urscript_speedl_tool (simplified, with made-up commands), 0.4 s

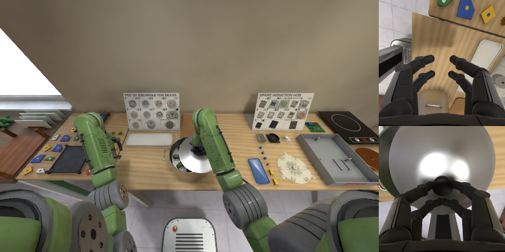R 59 610 343, 0 100 -1, 99 0 -11, 32, tips 19 -23 146, 18 25 146, -18 5 140, -18 -5 140. L -405 633 342, 0 100 0, -21 0 98, 29, tips 19 22 146, 18 -23 146, -18 -22 146, -18 22 146. Base. Head 0 49. Camera 823, 0 76 65, 100 0 0

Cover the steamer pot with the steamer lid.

right: speedl(in_tool([0.000, -0.069, 0.014, 0.00, 0.00, 0.00]), a=5)
right: rq_move(220)
right: set_thumb([0.000, 0.000, 0.000])
right: set_index([0.000, 0.000, 0.000])
right: set_middle([0.000, 0.000, 0.000])
right: set_ring([0.000, 0.000, 0.000])
left: speedl(in_tool([0.000, 0.000, 0.000, 0.00, 0.00, 0.00]), a=5)
left: rq_move(196)
left: set_thumb([0.000, 0.000, 0.000])
left: set_index([0.000, 0.000, 0.000])
left: set_middle([0.000, 0.000, 0.000])
left: set_ring([0.000, 0.000, 0.000])
set_base([0.000, 0.000, 0.000])
set_head([0.00, 0.00])
